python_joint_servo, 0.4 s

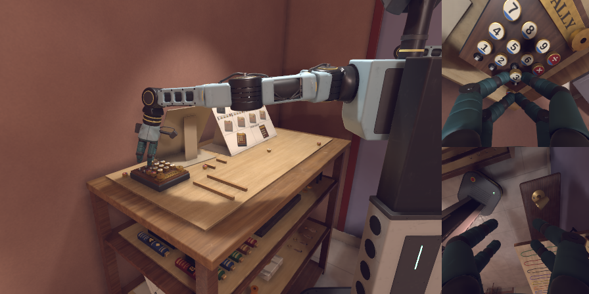R joints 122 58 -108 116 -69 100 -70, 387 -239 219, -12 -9 -99, 58 -81 0, 49, tips 19 -32 131, 19 32 131, -19 32 131, -19 -32 131. L joints 96 117 -100 56 -98 72 124, 91 825 81, -1 25 -97, -100 -5 0, 13, tips 18 15 130, 19 -15 131, -19 -6 131, -19 4 131. Torso joints 741. Base. Camera -754 570 418, 95 -1 -33, -1 -100 0
right.servo_j([2.127, 1.015, -1.888, 2.021, -1.196, 1.737, -1.221])
right.gripper.move(0.049)
right.move_thumb(0.019, -0.032, 0.131)
right.move_index(0.019, 0.032, 0.131)
right.move_middle(-0.019, 0.032, 0.131)
right.move_ring(-0.019, -0.032, 0.131)
left.servo_j([1.673, 2.049, -1.747, 0.986, -1.702, 1.264, 2.158])
left.gripper.move(0.013)
left.move_thumb(0.018, 0.015, 0.130)
left.move_index(0.019, -0.015, 0.131)
left.move_middle(-0.019, -0.006, 0.131)
left.move_ring(-0.019, 0.004, 0.131)
torso.move(0.741)
base.move(0.000, 0.000, 0.000)

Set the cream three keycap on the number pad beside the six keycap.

right.gripper.move(0.048)
left.servo_j([1.683, 2.042, -1.765, 0.972, -1.684, 1.246, 2.081])
left.gripper.move(0.000)
left.move_thumb(0.018, 0.003, 0.126)
left.move_index(0.019, 0.004, 0.123)
left.move_middle(-0.019, 0.013, 0.121)
left.move_ring(-0.019, -0.016, 0.120)
